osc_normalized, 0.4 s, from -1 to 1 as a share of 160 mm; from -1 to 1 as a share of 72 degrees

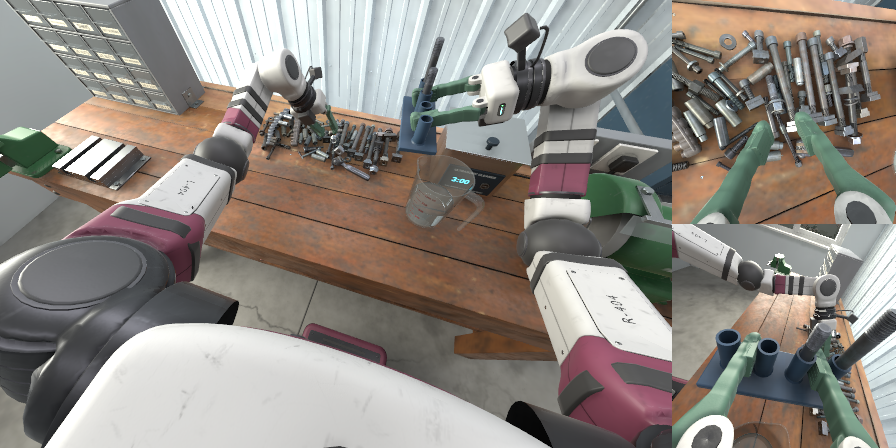R 500 -7 281, -9 93 -36, 100 10 0, 53. L 655 219 82, 39 -33 -86, 8 -92 39, 27. Camera 116 21 505, 48 15 -86, 30 -95 0

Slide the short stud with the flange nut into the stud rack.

[0.000, 0.000, 0.000, 0.000, 0.000, 0.000, 0.13, 0.034, 0.008, -0.075, 0.004, 0.012, 0.020, 0.46]
